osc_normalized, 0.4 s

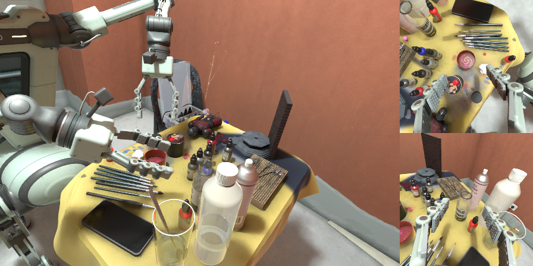R 668 96 168, 59 71 -39, 77 -64 0, 73. L 495 227 152, 30 -30 -91, -71 -71 0, 83. Camera 933 -146 461, -50 68 -53, 76 64 10

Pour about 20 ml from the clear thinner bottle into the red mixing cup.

done
